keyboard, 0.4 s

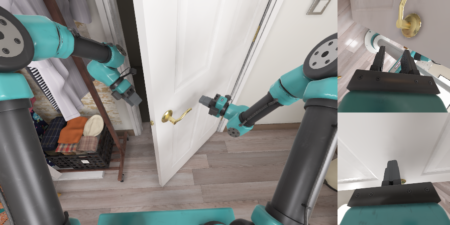R 164 565 551, -83 0 56, 0 100 1, 0. L -147 520 494, 60 76 -24, 57 -62 -54, 40. Camera 1496, 0 77 64, 100 0 0

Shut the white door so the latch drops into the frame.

L> a18 r6 s28 i2 q1 j10
